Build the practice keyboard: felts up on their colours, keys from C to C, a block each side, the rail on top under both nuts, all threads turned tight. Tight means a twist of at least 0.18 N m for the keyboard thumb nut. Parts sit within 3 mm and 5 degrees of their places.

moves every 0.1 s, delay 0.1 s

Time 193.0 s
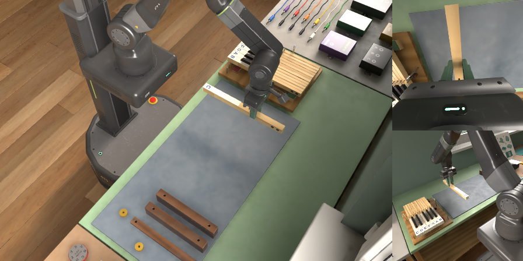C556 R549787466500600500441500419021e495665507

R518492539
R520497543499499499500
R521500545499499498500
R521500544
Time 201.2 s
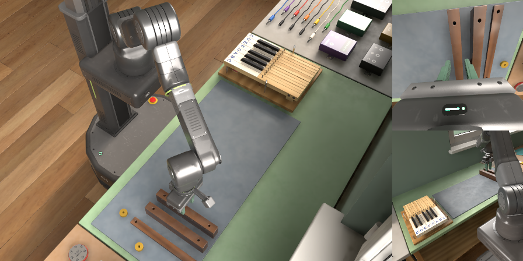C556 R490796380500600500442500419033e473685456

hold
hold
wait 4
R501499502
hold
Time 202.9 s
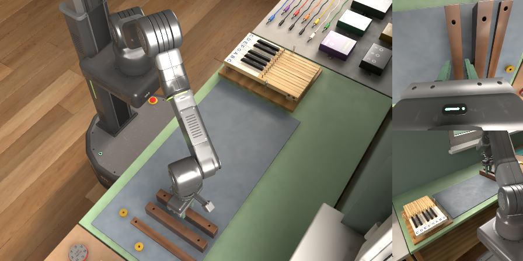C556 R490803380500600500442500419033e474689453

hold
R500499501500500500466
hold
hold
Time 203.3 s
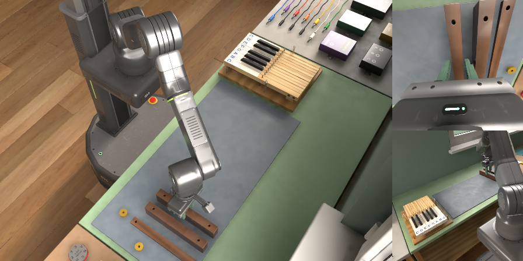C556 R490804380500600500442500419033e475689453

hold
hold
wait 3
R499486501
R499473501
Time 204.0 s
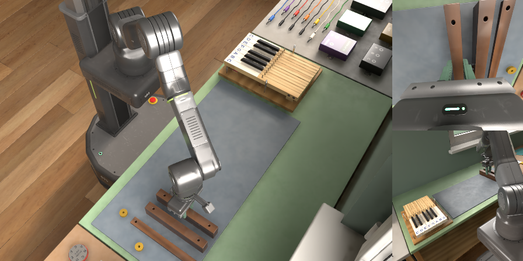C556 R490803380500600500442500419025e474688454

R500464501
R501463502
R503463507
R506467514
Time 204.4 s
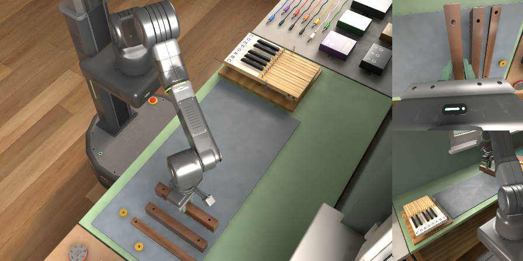C556 R490788381500600500442500419025e472680459

R511476525
R516487536
R520494543
R522497547
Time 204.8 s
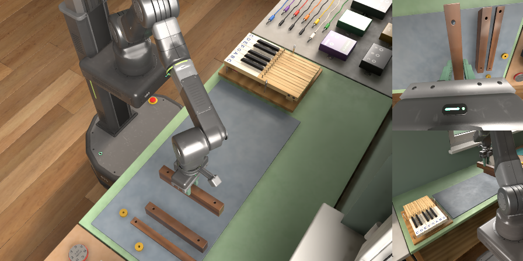C556 R496780393500600500442500419025e473671471

R522498548
R522499548
R522499548
R522499548
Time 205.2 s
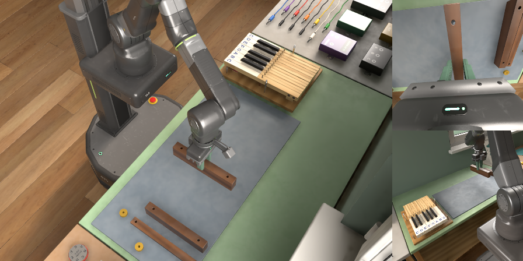C556 R506780414500600500442500419025e476664484

R522498548
R522499548
R522499548
R522499548
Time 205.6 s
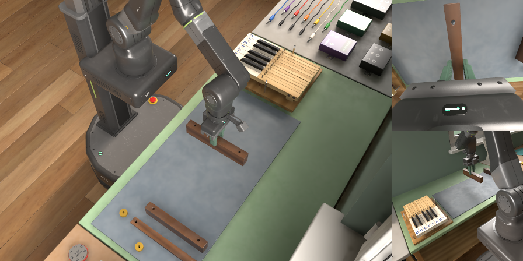C556 R516780435500600500442500419025e478660496

R522498548
R522498547
R522499547
R522499548
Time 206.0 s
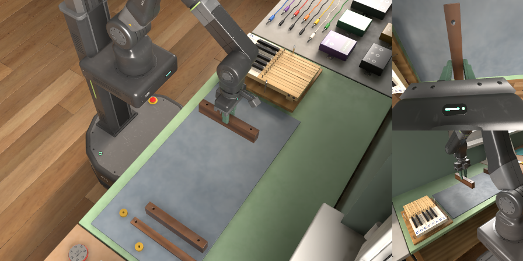C556 R526780456500600500442500419025e480657507

R522499548
R521499547
R522499547
R522499547
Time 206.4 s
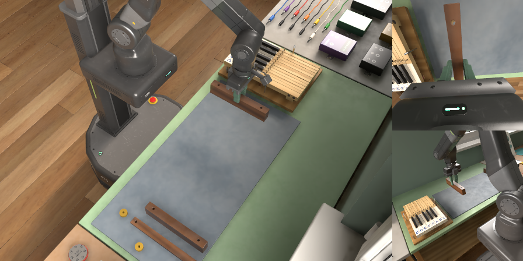C556 R536780477500600500442499419025e482656517

R522499547
R522499547
R522499547
R522498547
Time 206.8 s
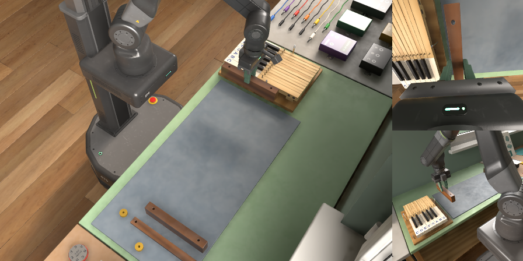C556 R546780499500600500442499419025e486657526

R522498547
R522499547
R522499547
R522499547
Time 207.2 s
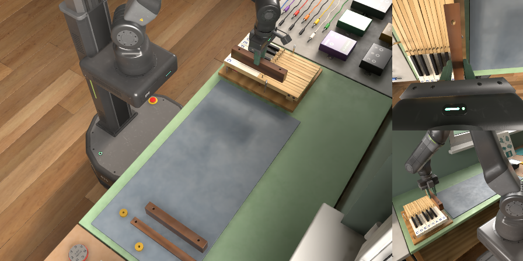C556 R556780520500600499442499419025e490659535

R522499547
R522499546
R522499546
R521499545
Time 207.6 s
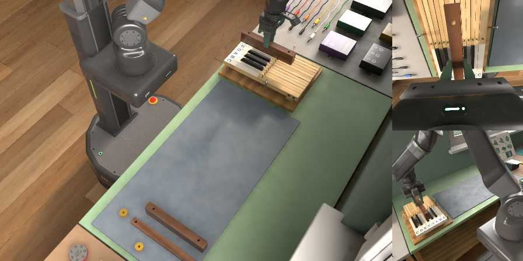C556 R567780541500600500442499419025e496663544

R517499538
R513500530
R511502523
R507505516
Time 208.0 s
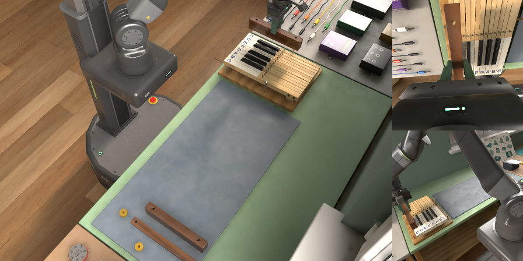C556 R574780557500600500442500419025e500667551

R503503508
hold
hold
hold
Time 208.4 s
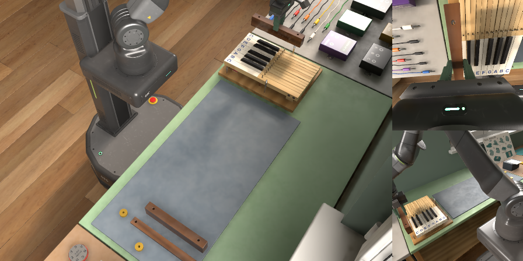C556 R576782560500600500442500419025e501668553

hold
hold
R498499498
hold
hold
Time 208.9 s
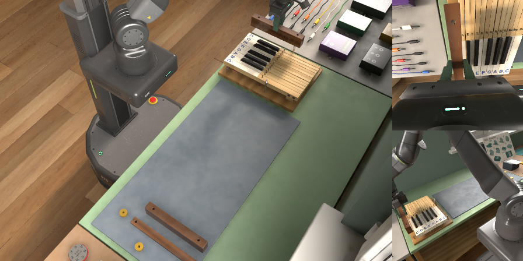C556 R576782560500600500442500419025e501668552

hold
R499500500
R498502501
R498503501
R499503500
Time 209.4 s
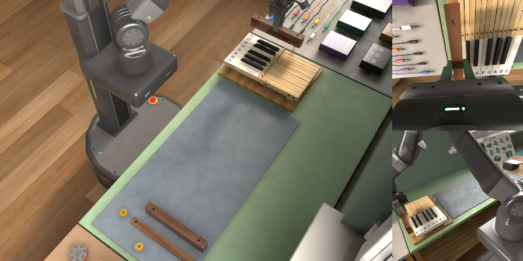C556 R575783560500600500442500419025e502668553

R499503499
R498501498
hold
R498499499500500500500
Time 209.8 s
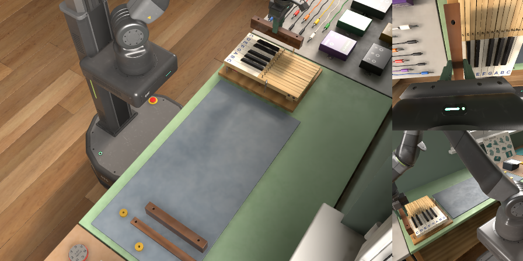C556 R575784560500600500442500419025e502668553

R499500500
R501500501
R501500501
hold
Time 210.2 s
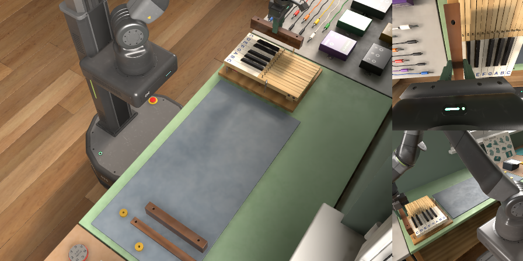C556 R576784560500600500442500419025e503669553

R499499500
R499500499
R498501499
R498503499
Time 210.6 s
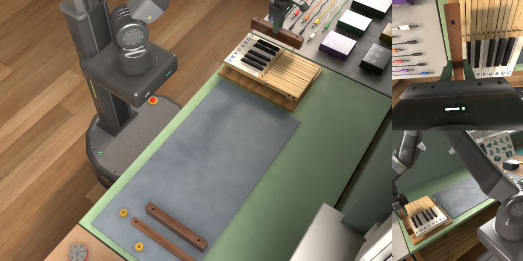C556 R576785560500600500442500419025e503669553

R498504500
R498504500
R498503500
R498501499
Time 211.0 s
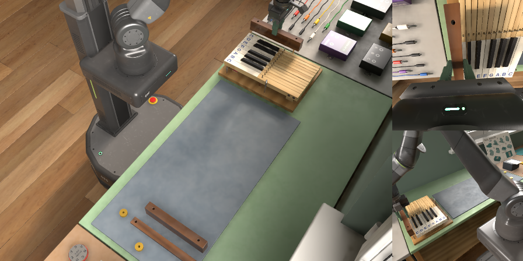C556 R576787560500600500442500419025e503670553

R498500499
hold
hold
R500499501
R501500502
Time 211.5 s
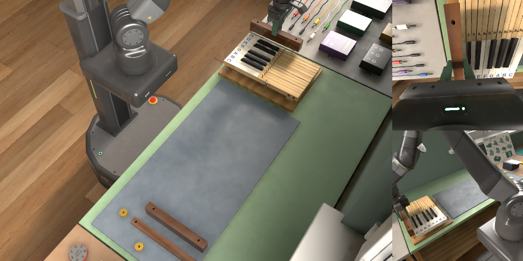C556 R575787560501600500442500418025e504670553

hold
hold
R498499498
R498499496
